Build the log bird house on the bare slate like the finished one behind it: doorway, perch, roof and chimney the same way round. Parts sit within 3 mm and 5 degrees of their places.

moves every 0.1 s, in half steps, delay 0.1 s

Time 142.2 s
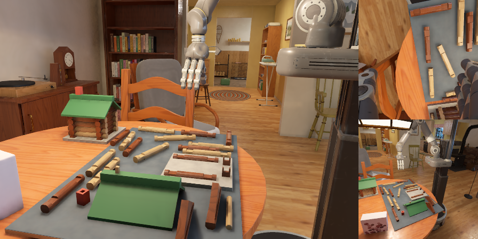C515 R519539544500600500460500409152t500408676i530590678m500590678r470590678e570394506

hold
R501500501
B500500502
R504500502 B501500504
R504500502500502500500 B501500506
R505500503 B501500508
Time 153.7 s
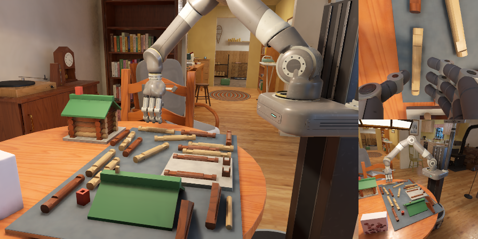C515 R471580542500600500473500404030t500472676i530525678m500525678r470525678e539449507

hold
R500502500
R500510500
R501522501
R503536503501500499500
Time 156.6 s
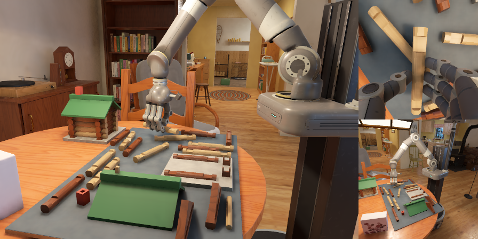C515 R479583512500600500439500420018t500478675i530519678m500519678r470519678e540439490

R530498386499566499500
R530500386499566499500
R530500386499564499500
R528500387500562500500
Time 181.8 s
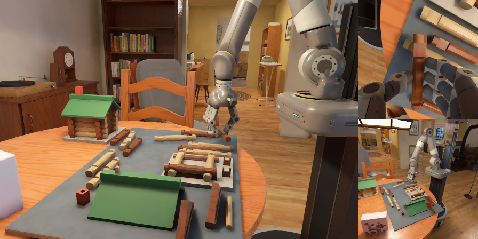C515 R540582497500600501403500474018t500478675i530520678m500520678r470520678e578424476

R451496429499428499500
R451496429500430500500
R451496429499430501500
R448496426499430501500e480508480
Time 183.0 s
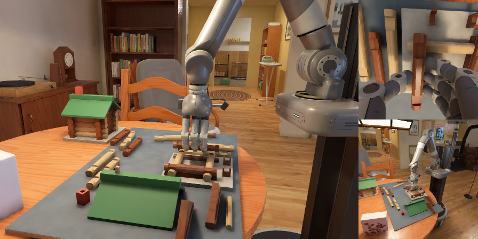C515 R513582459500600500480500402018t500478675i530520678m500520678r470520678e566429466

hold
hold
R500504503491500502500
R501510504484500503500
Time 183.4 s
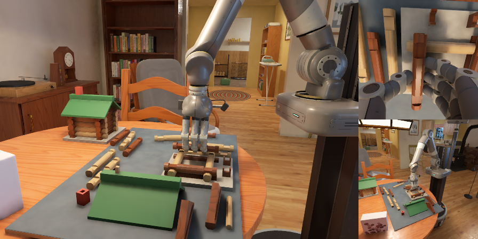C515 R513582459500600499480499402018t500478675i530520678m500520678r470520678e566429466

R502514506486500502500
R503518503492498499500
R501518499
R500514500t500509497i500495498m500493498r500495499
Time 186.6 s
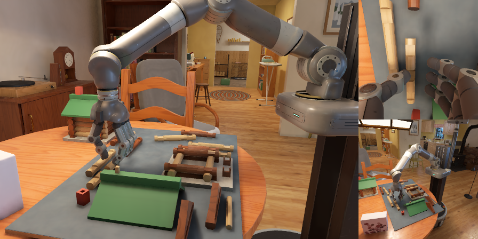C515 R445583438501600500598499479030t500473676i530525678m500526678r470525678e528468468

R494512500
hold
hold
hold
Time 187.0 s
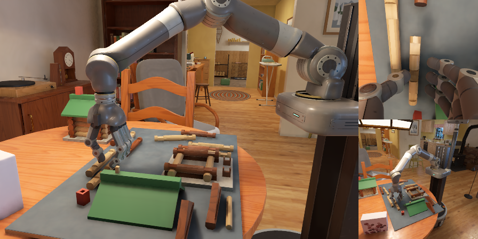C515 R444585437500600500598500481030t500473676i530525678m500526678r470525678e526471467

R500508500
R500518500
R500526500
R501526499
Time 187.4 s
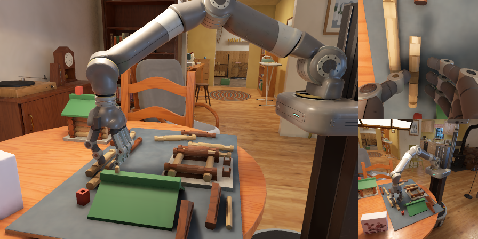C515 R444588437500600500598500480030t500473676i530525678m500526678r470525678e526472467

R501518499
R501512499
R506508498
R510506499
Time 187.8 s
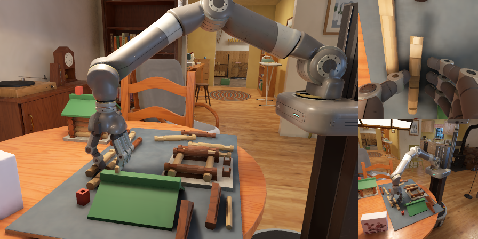C515 R444591437500600500598500480030t500472676i530525678m500526678r470525678e525474467

R510502499
R509504498
R504506499
R500506500i500496500m500495500r500496500
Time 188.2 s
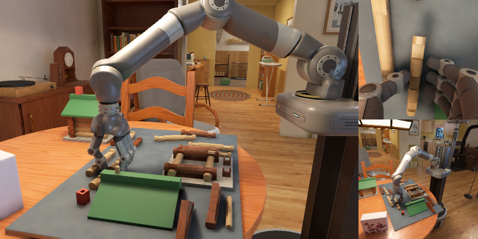C515 R446593437500600500598500480030t500472676i530525678m500526678r470525678e525473467

R496504501i500495500r500495500
R493502501i500495500m500495500
Ri500495500m500494500r500495500
Ri500499500m500499500r500501500
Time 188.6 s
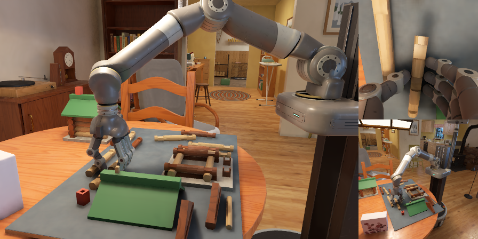C515 R445594437500600500598500480025t500472676i530521678m500521678r470521678e524474467

R500500500t500505499i500498499m500498499r500498499
Rt500511497i500496498m500496498r500496498
Rt500516495i500493498m500493498r500492498
Rt500512496m500494498r500494498
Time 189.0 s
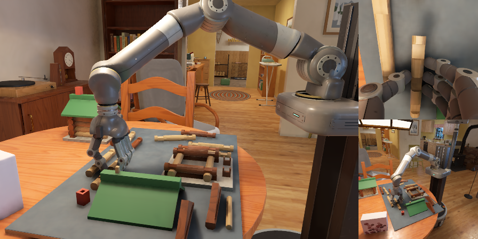C515 R445594437500600500598500480019t500476675i530519677m500518677r470519677e524474467

R500498500i500493498m500493498
R500486500t500511496i500492497r500494498
R501470501t500512496
R506448500m500493498
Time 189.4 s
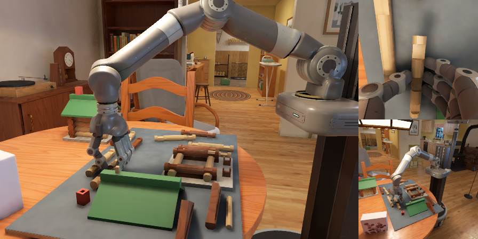C515 R445592437500600500598500480018t500477675i530518678m500518678r470518677e525473467

R514432501
R535438504t500513495r500493498
R562460509
R590480511
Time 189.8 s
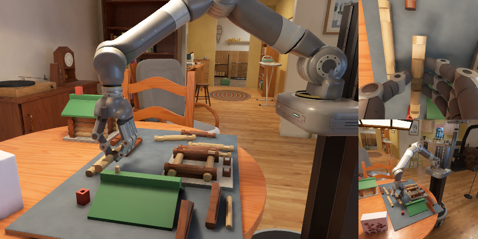C515 R451579437500600500598500480018t500477675i530518677m500517678r470518677e530463468

R610492510
R621496510
R623498512
R623498512
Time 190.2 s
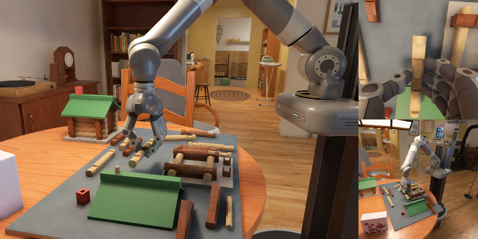C515 R475577440499600500598501480018t500477675i530518677m500517678r470518677e543447472

R623498512
R623498512
R620498512
R614498511
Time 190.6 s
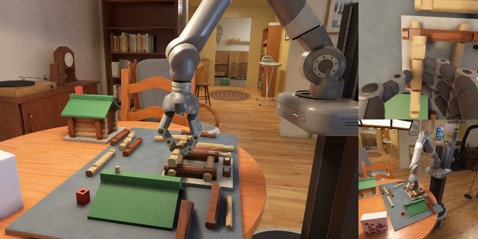C515 R499577442499600500598501480018t500477675i530518677m500517678r470518677e558434473

R601500509
R575502506
R546506504
R524512503
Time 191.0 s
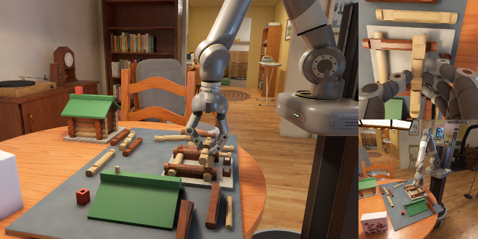C515 R523577444499600500598501480018t500477675i530518677m500517678r470518677e571426472

R508512501
R500508500
hold
hold
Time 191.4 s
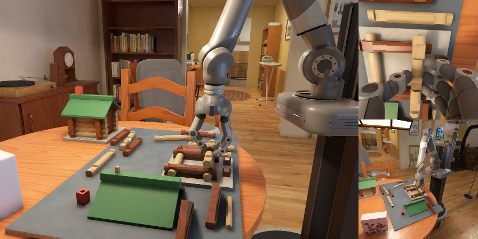C515 R525579445500600500598500480018t500477675i530518677m500517678r470518677e571427471

hold
R501504499499498496500
R503512497499496493500
R500518497
R500518500
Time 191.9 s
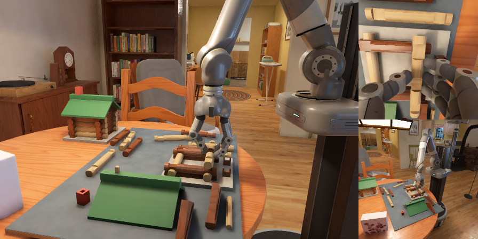C515 R525580444502600500598498481018t500477675i530518677m500517678r470518677e568428472

R500514500
R501510499t500509497i500494498m500494498r500495498
R500506500t500503499i500498499m500498499r500498499
Rt500499500i500501500m500501500r500501500
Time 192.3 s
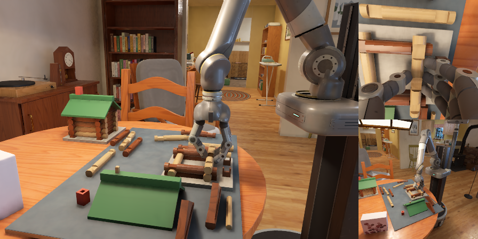C515 R525584444503600500598497482018t500477675i530518677m500517678r470518677e565430472

Rt500498500i500502500m500502500r500502500
R500500500t500497500i500503500m500504500r500504500
Ri500503500
hold
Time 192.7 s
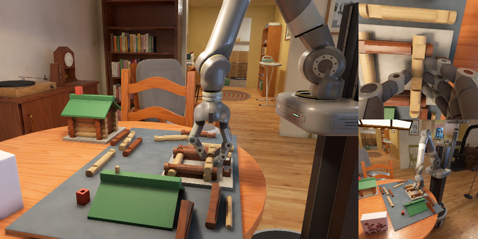C515 R525584444503600500598497482022t500474675i530520678m500520678r470520677e565430472

R500498500i500504500m500504500r500504500
R500488500
R501472501m500503500
R501452504r500502500
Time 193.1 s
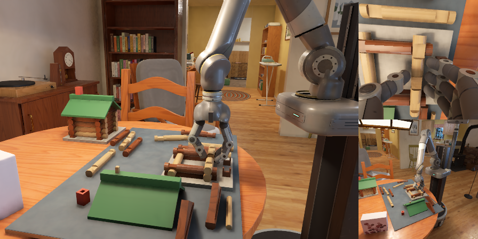C515 R525583444503600500598497482028t500473675i530524678m500524678r470524677e566429472

R501440507r500501501
R502450514500508500500t500499501
R503470521499518499500
R503486527499534499500
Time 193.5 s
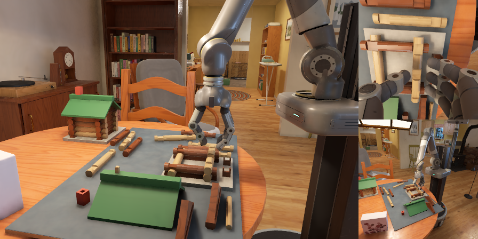C515 R525572446502600500598498480029t500473675i530525678m500525678r470526678e577424473

R501494531500552500500
R502498533500566500500
R504502531500572500500
R502504530501574499500
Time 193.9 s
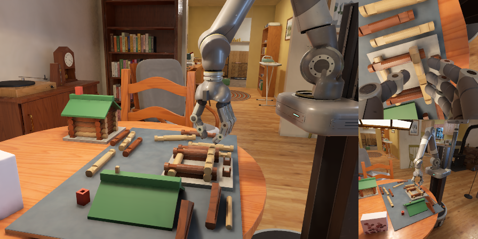C515 R526570453502600498583497445030t500472676i530525678m500525678r470525678e581422473

R503504527501574499500
R503506524501574501500
R503506524501574501500
R501504523501574499500
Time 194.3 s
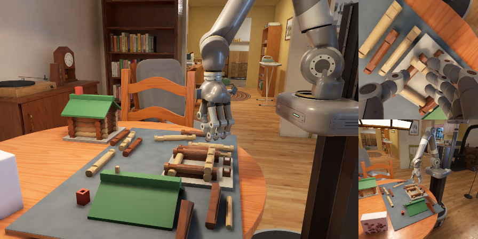C515 R526571459501600497539497408030t500472676i530525678m500525678r470525678e582422472

R500502521501574499500
R502504520500572500500
R503504521500572500500
R503504521501574499500
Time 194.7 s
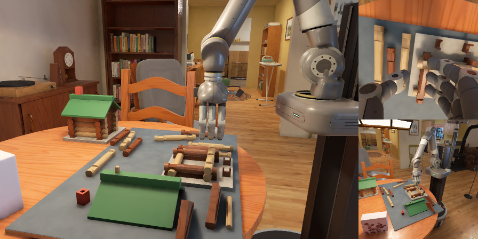C515 R527572464500600497483497402030t500472676i530525678m500525678r470525678e583422471

R502504520503574500500
R503504519501574501500
R503502519500574500500
R502502520500574500500
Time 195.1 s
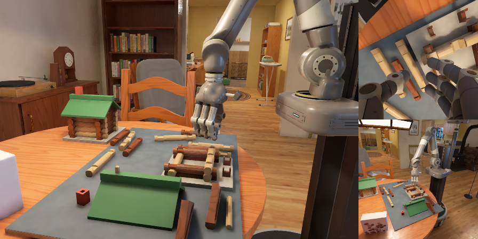C515 R527573468499600498432498427030t500472676i530525678m500525678r470525678e583421469

R500504518501574499500
R502504520501574499500
R502502520500574500500
R502502520500574500500
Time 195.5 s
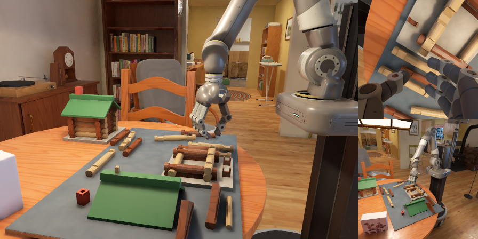C515 R527574473499600500403499477030t500472676i530525678m500525678r470525678e582422468

R502504520500572500500
R502506520500572500500
R503504521501574499500
R503504521501574499500
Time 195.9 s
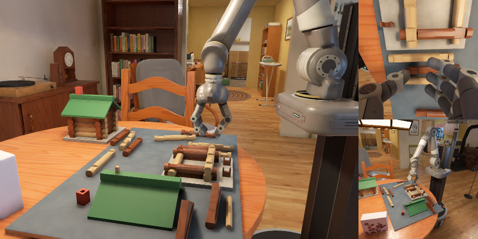C515 R528575477499600500406499533030t500472676i530525678m500525678r470525678e581422468

R501504523500574500500
R501504523500574500500
R503504524500574500500
R503504527500574500500
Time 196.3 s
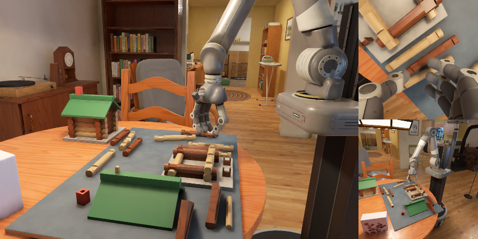C515 R528575482500600500440499580030t500472676i530525678m500525678r470525678e579423466

R504506529500572500500
R502508530500570500500
R502510530500566500500
R503512527500552500500
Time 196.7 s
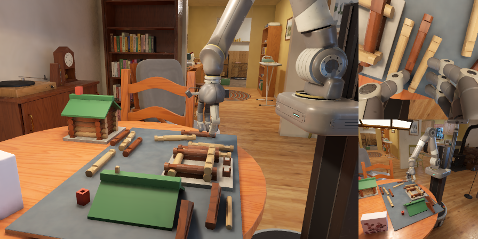C515 R529577488500600500486500599030t500472676i530525678m500525678r470525678e576424466

R501518523500536500500
R502526517500518500500
R501532513
R501526507
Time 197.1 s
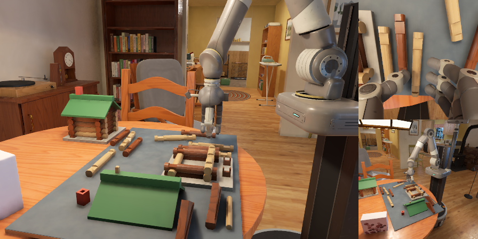C515 R529580493500600500522500598030t500472676i530525678m500525678r470525678e571426467

R501516501
hold
R500502500
hold
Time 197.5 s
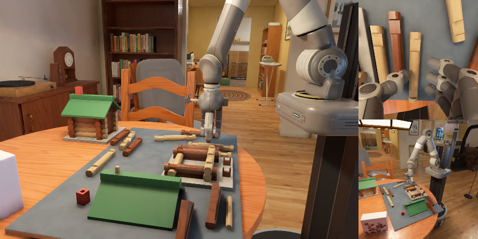C515 R530585495500600500522500598030t500472676i530525678m500525678r470525678e567428469

hold
R500508500
R500518500500502500500
R499524501501502499500
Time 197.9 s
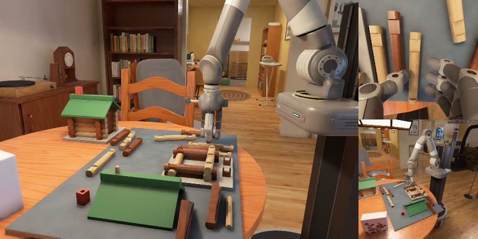C515 R530587495500600500522500598030t500472676i530525678m500525678r470525678e566429469

R499526501
R499520499501500501500
R501512501
R502506506
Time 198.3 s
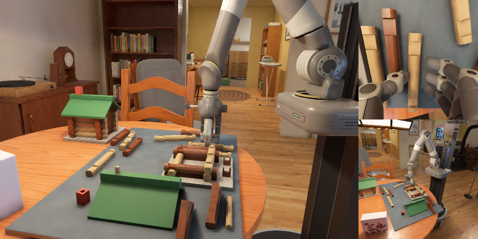C515 R529591495500600501523499597030t500472676i530525678m500525678r470525678e561432470

R502504509
R502504509
R502504509t500501499
R501506504
